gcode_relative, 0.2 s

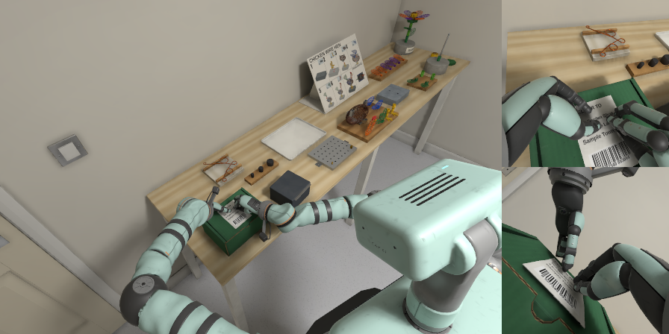R 614 101 903, 60 30 -74, 66 33 67, 0, tips 12 35 104, 18 42 106, 3 41 105. L 623 139 906, -13 -73 -67, -88 -24 42, 7, tips 13 -26 104, 13 -53 105, 5 -37 63. Base. Camera 36 284 1698, 65 -28 -71, -47 -88 -8

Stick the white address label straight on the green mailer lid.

T1 G91 G1 X-18.9 Y-4.6 Z-0.4
T2 G91 G1 X0.0 Y0.0 Z0.0 A0.0 B0.0 C0.0 S14.5
